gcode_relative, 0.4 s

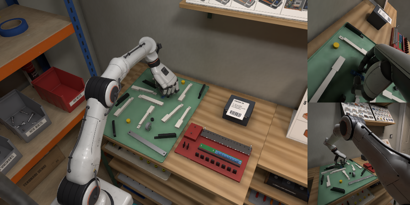R 753 15 901, 2 20 -98, -7 -98 -20, 10, tips 24 44 155, 25 89 156, 9 62 105, -14 57 94, -31 56 85. Base. Camera -86 -450 1801, 58 38 -71, 47 -88 -9

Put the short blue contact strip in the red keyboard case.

G91 G1 X0.0 Y-1.5 Z-7.1 A-0.1 B0.1 C0.5 S9.9
